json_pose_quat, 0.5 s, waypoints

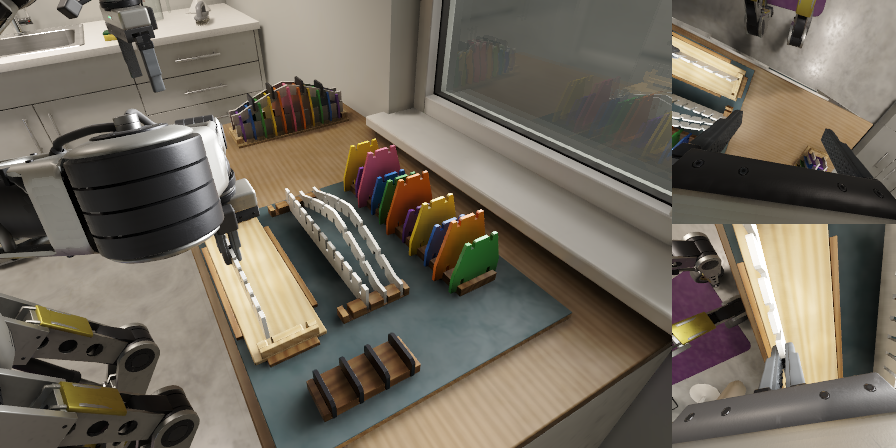R 351 -213 79, 0 0 -100, 98 -22 0, 6. L 391 103 294, 0 0 -100, 0 100 0, 110. Base. Camera 179 -728 528, 48 63 -61, 77 -64 -5
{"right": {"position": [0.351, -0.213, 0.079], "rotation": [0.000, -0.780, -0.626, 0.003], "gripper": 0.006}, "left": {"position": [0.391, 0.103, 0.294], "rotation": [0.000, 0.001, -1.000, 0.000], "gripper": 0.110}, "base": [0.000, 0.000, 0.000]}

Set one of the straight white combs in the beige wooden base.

{"right": {"position": [0.351, -0.212, 0.072], "rotation": [0.003, -0.780, -0.626, -0.003], "gripper": 0.000}}
